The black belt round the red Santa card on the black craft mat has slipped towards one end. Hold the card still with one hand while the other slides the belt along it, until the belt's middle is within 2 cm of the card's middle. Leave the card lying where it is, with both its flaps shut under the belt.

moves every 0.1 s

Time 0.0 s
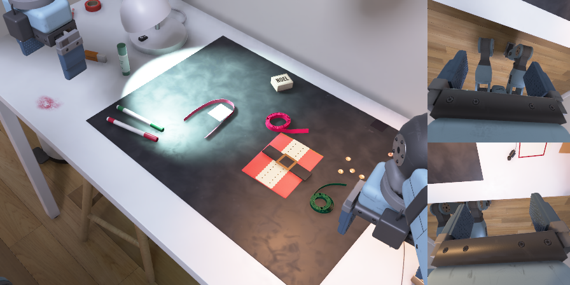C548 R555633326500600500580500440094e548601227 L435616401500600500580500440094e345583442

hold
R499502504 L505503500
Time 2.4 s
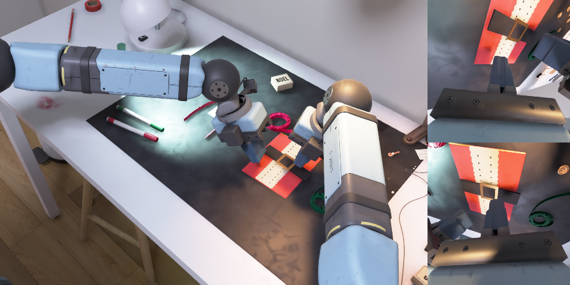C548 R543674397473595514585531457000e535625292 L523674398544587477577450461000e403622407

R499503502
L501500500
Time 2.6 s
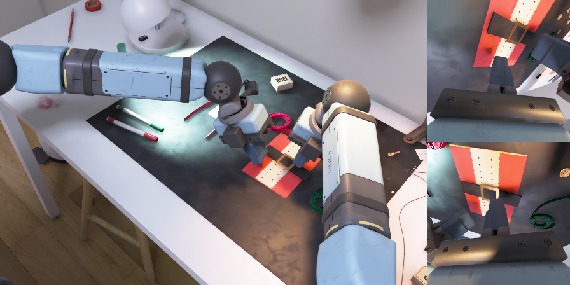C548 R543674397473595514585531457000e535625293 L524675398544587477577450461000e404623406

hold
hold
R499504500 L499503499
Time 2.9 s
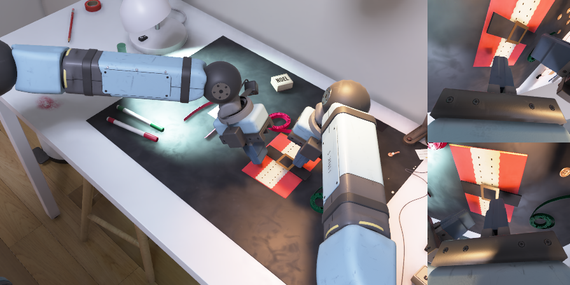C548 R543674397473595514585531457000e535625293 L524675398544587477577450461000e404623406

R497509499 L497508499
R496511499 L496512499
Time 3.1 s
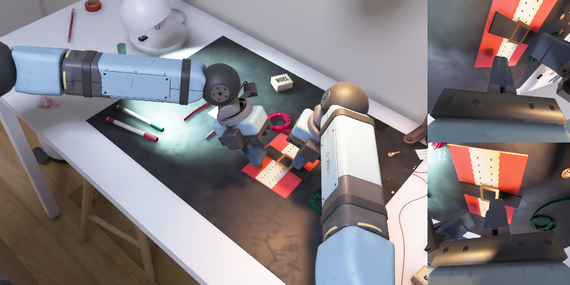C548 R542676397473595514585531457000e535626292 L523676398544587477577450461000e404624406

R496511499 L496513499e497504501
R497510499 L497512499
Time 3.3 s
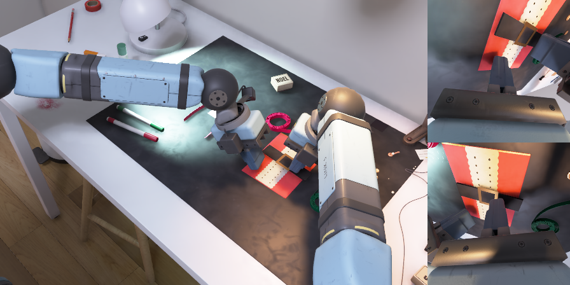C548 R541679397473595514585531457000e534627292 L522679398544587477577450461000e403625406

R499508500 L498509500
R500505500 L500507500
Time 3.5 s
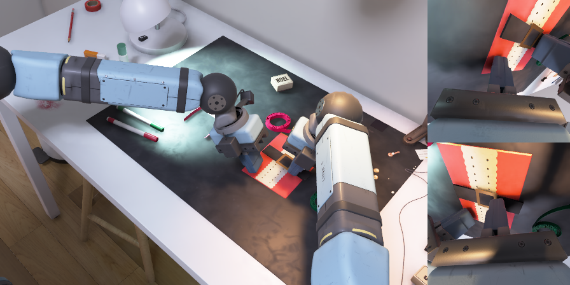C548 R541680397473595514585531457000e534628292 L522681398544587477577450461000e403625406

R500504500 L500505500
R500504500 L500505500
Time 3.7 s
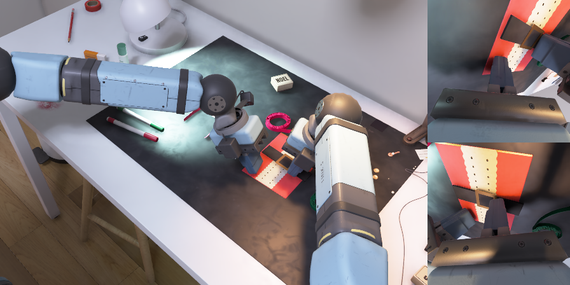C548 R541681397473595514585531457000e534628292 L522682398545587477577450461000e403626405

L500505500
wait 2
R500503500
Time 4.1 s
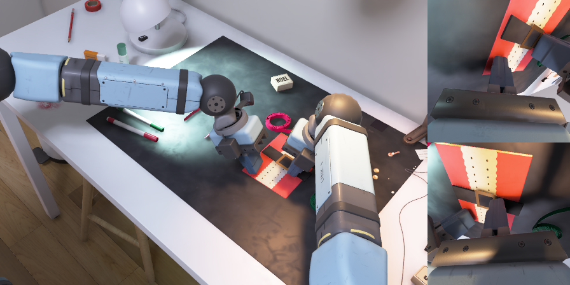C548 R541681397473595514585530457000e534628292 L522682398545587477577450461000e403626405

R498503500499498501500 L500506500
R497503500499497501500
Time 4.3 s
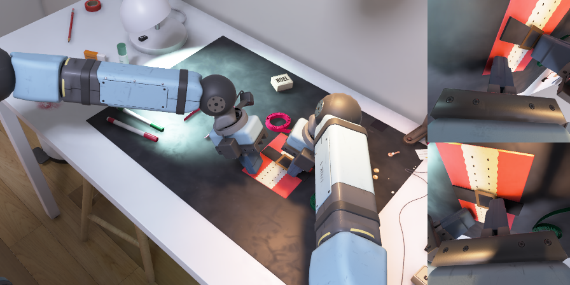C548 R540681397473595514585531458000e534628293 L522682398545587477577450461000e403626405

R496503500500497500500
R496503500500497500500
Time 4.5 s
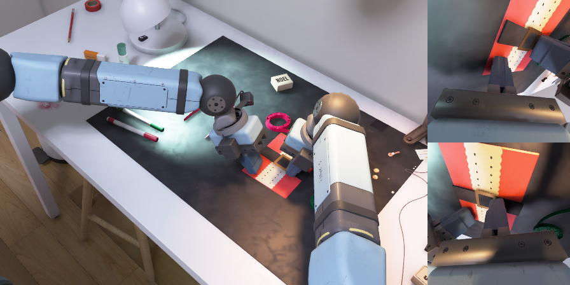C548 R539681397472595513586530460000e534628293 L522682398545586477577450461000e403626405

hold
R499503501500499501500
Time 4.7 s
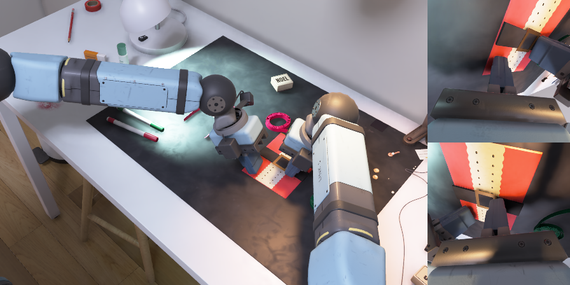C548 R539681397472595513587531461000e534628293 L522682398545586477577450461000e403626405

R499503501
hold
hold
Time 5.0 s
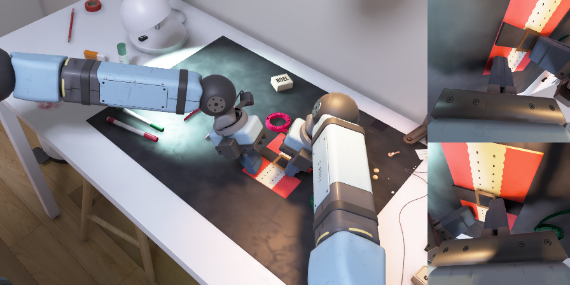C548 R539681397472595513587531461000e534628293 L522682398545586477577450461000e403626405

R500497501 L500504500
R500489500 L500500500
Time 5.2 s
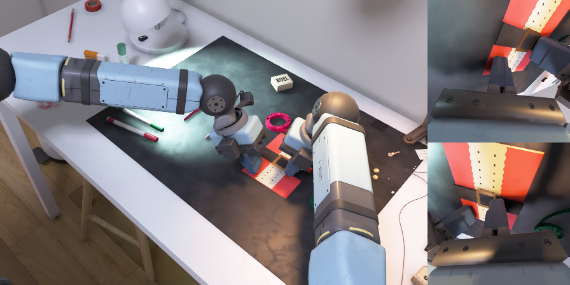C548 R539680397472595513587531461000e534628293 L522682398545587477577450461000e403626406

R500477496 L498490501
R500468489500500500540 L495478502500500500540
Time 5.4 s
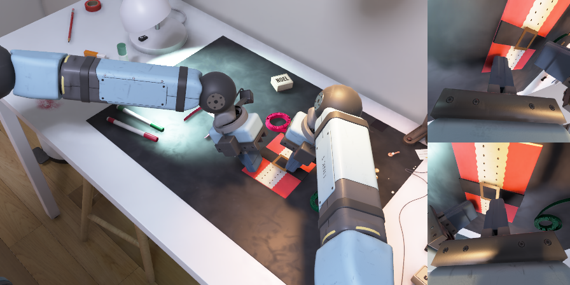C548 R539674395472595513587531461000e535626291 L521679398544587477577450461000e402625406

R501463480500500500540 L486467504500500500540
R501464472500499500540 L477463506500500500540e475484529
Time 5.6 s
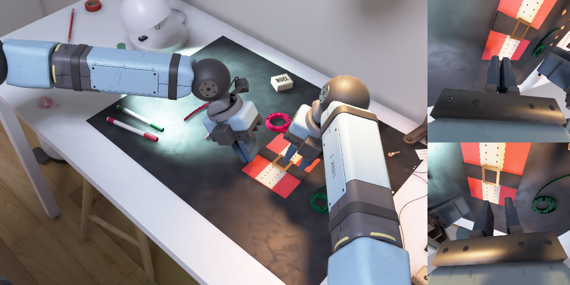C548 R539666390472595513587531461032e538624287 L518671399544587477577450461015e399623411

R502468466500499500540 L469464510500500500540
R502474464499500500540 L464470511500501500540
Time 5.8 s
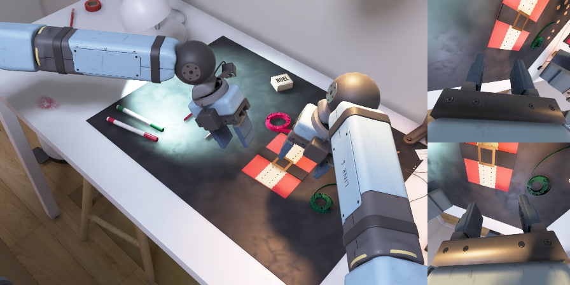C548 R540659382472595513587531462072e542621279 L510663401545587478577450461055e392619418

R501482470499500500533 L468478509500501500540
R500490479500500501500 L476486507500500500529
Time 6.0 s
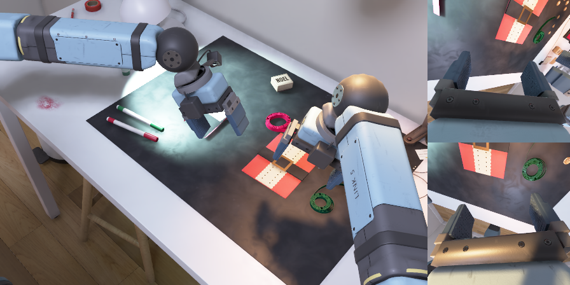C548 R540655377472595512587530462094e544620272 L504659403545587478577450460093e385618423

R501497489500500501500 L488494504
hold
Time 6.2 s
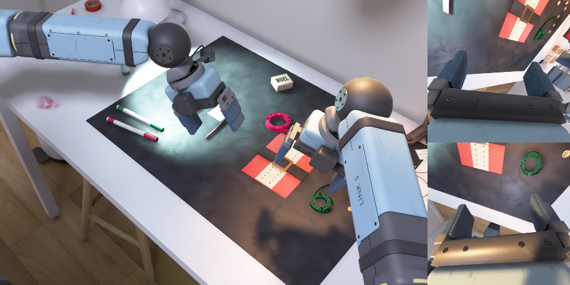C548 R540655375472595513587531462094e545619269 L502658404545586478577450460094e382618425

L500500500
hold
hold
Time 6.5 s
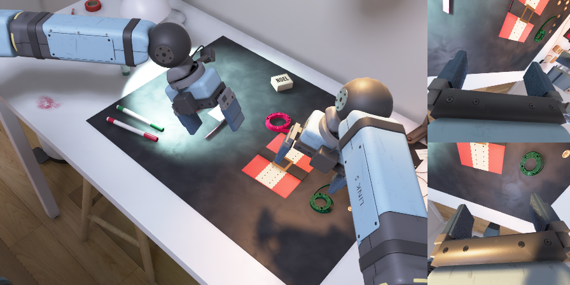C548 R540655375472595512587531462094e545619269 L502658404545587478577450460094e382618425

hold
L500501500
hold
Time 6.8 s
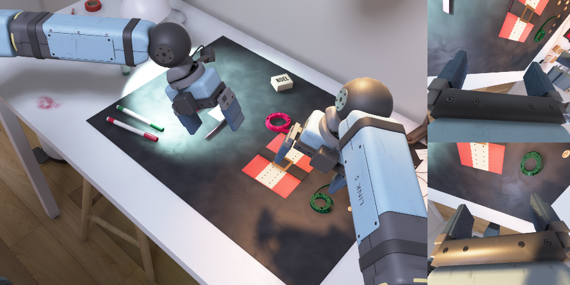C548 R540655375472595512587531462094e545619270 L502658404545587478577450460094e382618425

hold
hold
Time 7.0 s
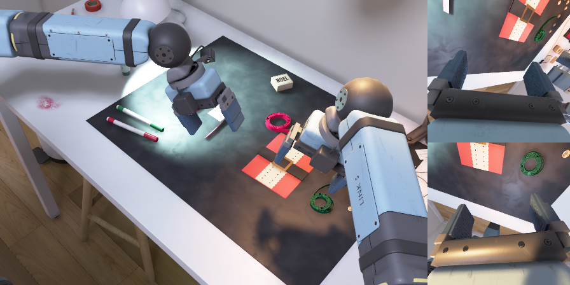C548 R540655375472595512587531462094e545619270 L502658404545587478577450460094e382618425

hold
hold
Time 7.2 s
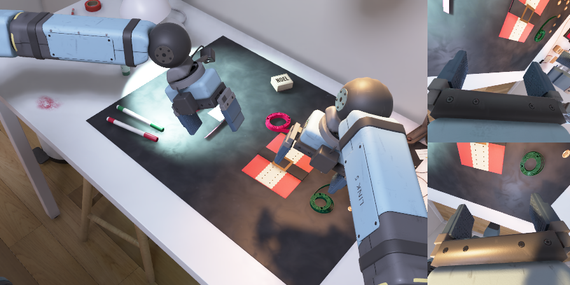C548 R540655375472595512587531462094e545619270 L502658404545587478577450460094e382618425

hold
hold
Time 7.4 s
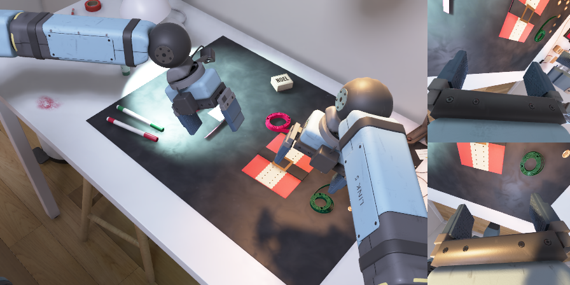C548 R540655375472595512587531462094e545619270 L502658404545587478577450460094e382618425

done
